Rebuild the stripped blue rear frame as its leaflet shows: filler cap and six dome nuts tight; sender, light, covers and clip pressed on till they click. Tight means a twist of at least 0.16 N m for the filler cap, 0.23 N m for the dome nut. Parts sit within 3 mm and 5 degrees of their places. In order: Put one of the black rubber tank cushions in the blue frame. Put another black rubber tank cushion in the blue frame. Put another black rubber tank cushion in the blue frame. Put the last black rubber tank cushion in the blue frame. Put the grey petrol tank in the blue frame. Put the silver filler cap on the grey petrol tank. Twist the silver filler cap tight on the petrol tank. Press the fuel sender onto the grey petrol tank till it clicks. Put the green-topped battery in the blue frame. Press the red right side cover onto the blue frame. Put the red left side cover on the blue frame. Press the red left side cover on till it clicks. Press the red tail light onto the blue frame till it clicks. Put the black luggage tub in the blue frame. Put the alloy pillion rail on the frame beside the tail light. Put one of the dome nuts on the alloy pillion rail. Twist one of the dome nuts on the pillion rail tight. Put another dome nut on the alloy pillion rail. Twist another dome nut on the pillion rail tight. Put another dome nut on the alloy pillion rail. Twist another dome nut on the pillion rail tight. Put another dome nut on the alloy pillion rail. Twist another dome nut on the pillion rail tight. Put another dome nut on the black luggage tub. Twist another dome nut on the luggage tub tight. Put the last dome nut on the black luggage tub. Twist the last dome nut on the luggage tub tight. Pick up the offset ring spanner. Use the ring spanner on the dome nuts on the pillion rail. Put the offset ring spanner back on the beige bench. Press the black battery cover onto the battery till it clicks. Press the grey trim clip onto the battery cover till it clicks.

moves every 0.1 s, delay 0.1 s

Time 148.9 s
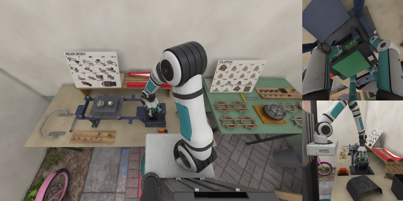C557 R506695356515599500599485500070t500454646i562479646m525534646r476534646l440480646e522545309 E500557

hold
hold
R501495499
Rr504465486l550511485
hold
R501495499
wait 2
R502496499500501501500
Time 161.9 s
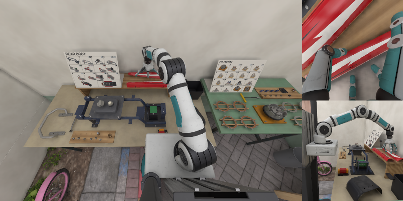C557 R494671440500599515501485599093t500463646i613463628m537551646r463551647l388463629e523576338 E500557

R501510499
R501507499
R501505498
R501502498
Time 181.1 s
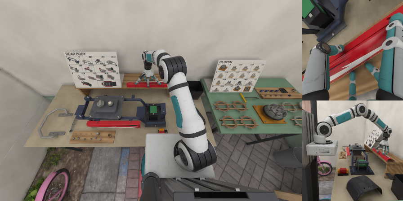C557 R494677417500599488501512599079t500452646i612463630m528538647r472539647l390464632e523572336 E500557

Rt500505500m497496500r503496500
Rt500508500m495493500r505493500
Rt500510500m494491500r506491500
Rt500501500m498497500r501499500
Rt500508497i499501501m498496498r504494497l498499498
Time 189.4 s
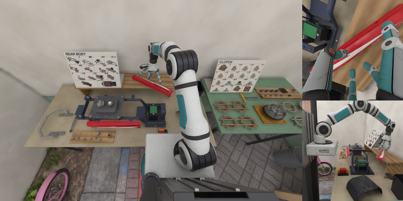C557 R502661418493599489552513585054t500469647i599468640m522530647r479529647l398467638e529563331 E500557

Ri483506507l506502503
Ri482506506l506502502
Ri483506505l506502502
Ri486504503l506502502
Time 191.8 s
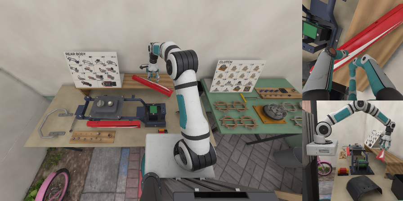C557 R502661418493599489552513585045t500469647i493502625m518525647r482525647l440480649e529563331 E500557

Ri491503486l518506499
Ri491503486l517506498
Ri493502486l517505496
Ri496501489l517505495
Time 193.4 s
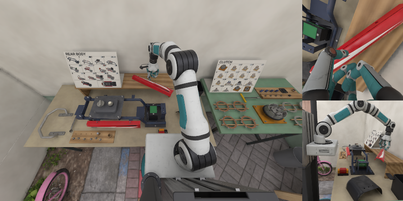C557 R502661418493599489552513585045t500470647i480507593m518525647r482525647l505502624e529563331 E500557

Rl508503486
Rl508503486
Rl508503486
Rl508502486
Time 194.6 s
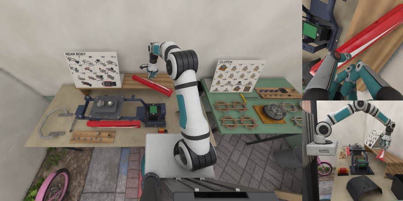C557 R502661418493599489552513585021t500481647i479507588m511515648r490515648l514505612e529563331 E500557

Rm497496499
Rt500501500
Rt500502499
hold
Rt500502499
Rt500501499
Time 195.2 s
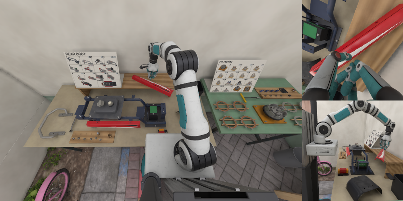C557 R502661418493599489552513585012t500484646i479507587m508510647r493510647l514505612e529563331 E500557

Rt500501499
B494496500
B483489500
B471481500
B462474500
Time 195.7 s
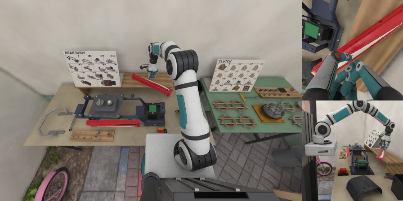C558 R503662417493599489552513585011t500485645i479507587m508510647r493510647l514505612e529563331 E500557

B454469501
B449467501
B448466500
B450467500
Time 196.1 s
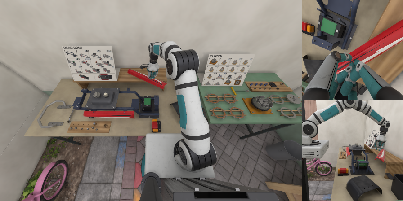C557 R502661417493599490552513585011t500485645i479507587m508510647r493510647l514505612e528562334 E500557

B454469500
B461474500
B471481500
B483488500
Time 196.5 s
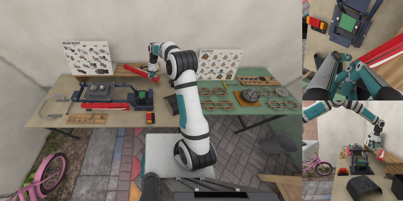C557 R502661418493599490552512585011t500485645i479507587m508510647r492510647l514505612e528563334 E500557

hold
R500500501
hold
hold
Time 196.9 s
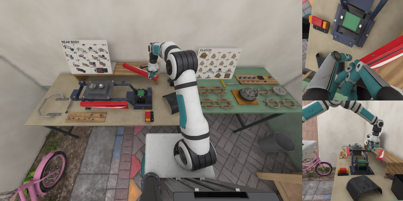C557 R502662418493599489552513585011t500485645i479507587m508510647r492510647l514505612e529563331 E500557

hold
hold
hold
hold
R504501498505492503500
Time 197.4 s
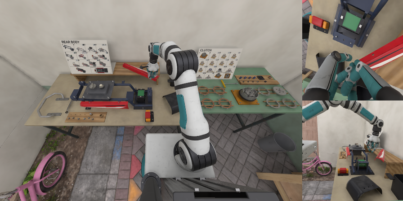C557 R502661418493599490552512585011t500485645i479507587m508510647r492510647l514505612e529563331 E500557

R507503498511484507500
R510504497516477509500
R512506497520473507500
R511506497521476495500
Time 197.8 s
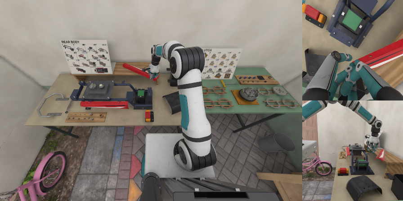C557 R504663418486599501532503595011t500484645i479507587m508510647r492510647l514505612e532557327 E500557

R509506497521482482500
R505505497521483480500
R506504498521480484500
R508504498521477487500
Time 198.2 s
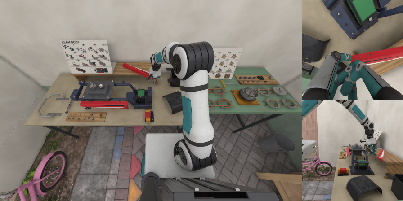C557 R508666418499596528499472596011t500484645i479507587m508510647r493510647l514505612e531549318 E500557

R510506497521472493500
R510506497519470497500
R509503498514478499500
R504502498508488499500
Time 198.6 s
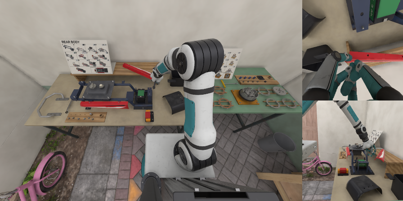C557 R512668418493584554460448576011t500484645i479507587m508510647r492510647l514505612e534545313 E500557

R501501498505493500500
R502501499504495499500
R505500500505495499500
R504500499505495499500
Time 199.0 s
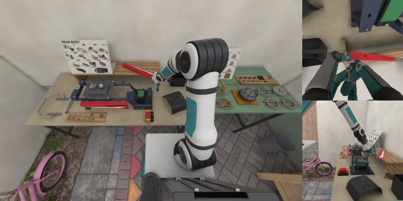C557 R512669418486579560449442564011t500484645i479507587m508510647r492510647l514505612e536544313 E500557

R503500499505495499500
R503500499505494499500
R503501499505494499500
R503501499505494499500
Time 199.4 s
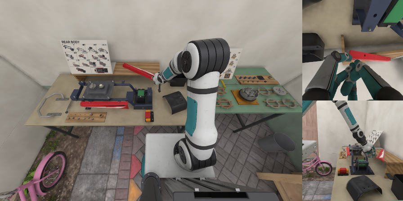C557 R513670418482575564443439555011t500484645i479507587m508510647r492510647l514505612e537544313 E500557

R505503499508490500500
R509505498514483500500
R512507499516479503500
R512507499512478507500
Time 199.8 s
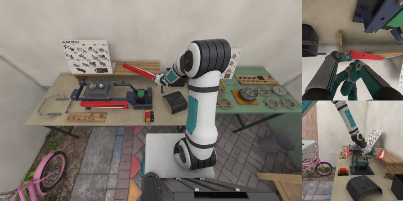C557 R515671418469564571434432532011t500484645i479507587m508510647r492510647l514505612e542547318 E500557

R511507498510480507500
R510507498517483500500
R510507498526486493500
R511508498532488489500
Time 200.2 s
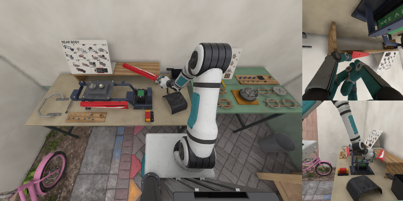C557 R518674418449550570433426503011t500484645i479507587m508510647r492510647l514505612e548553325 E500557

R511509498535490487500
R510509500533493488500
R507508501529495489500
R501505502521497492500
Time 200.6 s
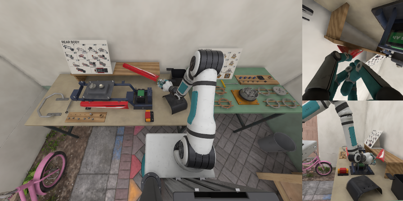C557 R522677418444521580423452458011t500484645i479507587m508510647r492510647l514505612e555569337 E500557

R496502503513499495500
R494500504506500498500
R494500504
R496499502
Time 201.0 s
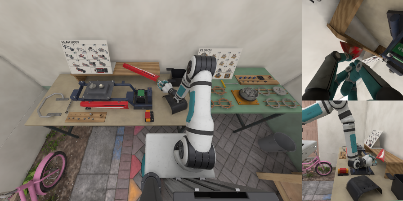C557 R521678419443512581421465450011t500484645i479507587m508510647r492510647l514505612e554573340 E500557

hold
hold
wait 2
R497499501
R493499503
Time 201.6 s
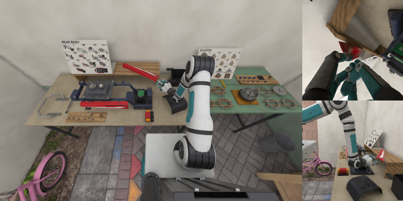C557 R520678420443512581421465450011t500484645i479507587m508510647r492510647l514505612e553573340 E500557

R489499505
R487500506501500499500
R487500507
R487499508500500500500
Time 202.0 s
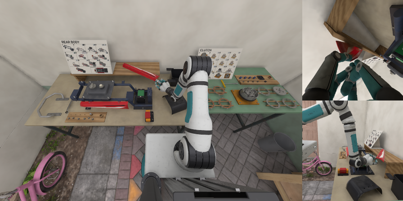C557 R516678422443511582421466450011t500484645i479507587m508510647r492510647l514505612e550574340 E500557

R486499508
R487499508
R487499508
R488498507
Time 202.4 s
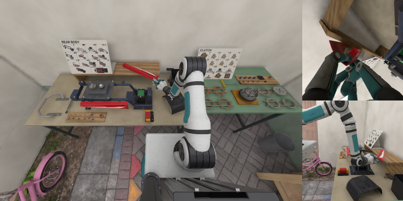C557 R509679427443511581421466450011t500484645i479507587m508510647r492510647l514505612e545576341 E500557

R489499506
R492499505
R497499502
hold
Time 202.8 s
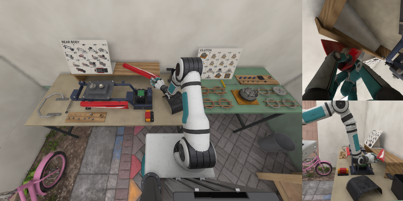C557 R505679430443512581421466450011t500484645i479507587m508510647r492510647l514505612e542576342 E500557

hold
Rt500517495
R500499499t500522489
Rt500524485
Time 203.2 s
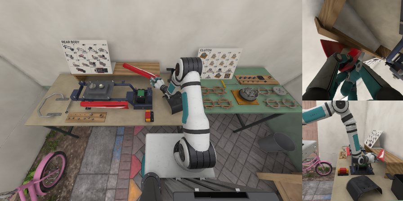C557 R505679430443512582421466450007t500491644i479507587m508511648r492510647l514505612e542576342 E500557

Rt500524483m499497498r501499499l507501486
Rt500522484m499493497r501497498l507499486
Rm499490495r501494497
Rm499485493r502492495
Rm498482491r502489494
Rm499480491r502487494
hold
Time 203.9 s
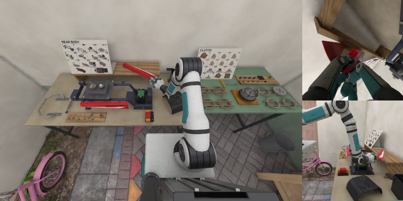C557 R504679430443512581421466450007t500495644i479508586m508513648r493512647l514507610e542576342 E500557

hold
R502495499494500504500
R502490499488501507500
R501487499485501508500m499496498r500498499
R500488499484500508500m498494497r500496499
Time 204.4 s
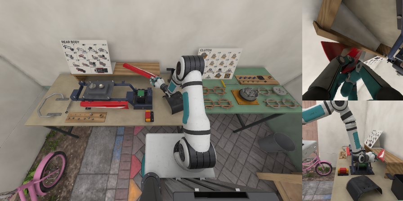C557 R505677430443517580423455455007t500494645i479508586m508512648r493511647l514507610e543573340 E500557

R501489500484500509500m498491496r500494499
R501489500485501509500m497488494r501492497
R501489500485501509500m497485493r501489496
R501489499485500509500m496483491r501487494
